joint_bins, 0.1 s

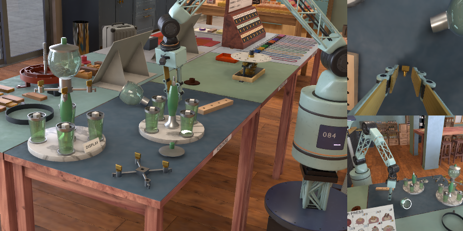R joints 79 41 100 -11 47 -39, 129 -745 38, -16 10 -98, -53 -85 0, 40. Torso joints 18. Camera 2210 -548 738, -93 -9 -36, -11 99 5

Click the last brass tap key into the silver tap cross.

124 133 120 122 143 134 58 128
